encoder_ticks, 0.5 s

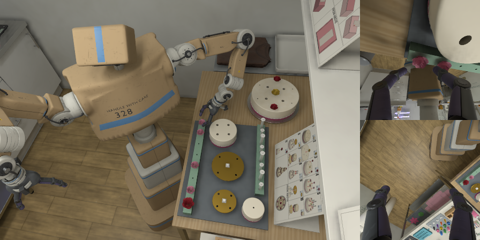R joints -7 146 16 102 -75 54 31, 306 -433 486, 0 0 -100, 0 100 0, 126, tips 0 -74 146, 0 74 147. L joints 39 87 -98 124 -35 1 -88, 78 318 80, -19 -50 -84, 94 -34 -1, 55, tips 0 36 146, 0 -36 147. Torso joints 575. Base. Camera 863 -104 1322, -55 20 -81, 48 87 -11
1967,3714,2224,3204,1190,2667,2405,126,0,-74,146,0,74,147,2488,3034,932,3464,1644,2054,1045,55,0,36,146,0,-36,147,575,0,0,2048

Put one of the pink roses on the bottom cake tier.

1967,3714,2224,3204,1190,2667,2405,126,0,-74,146,0,74,147,2466,3000,921,3421,1675,2052,1026,36,0,25,146,0,-26,147,575,0,0,2048
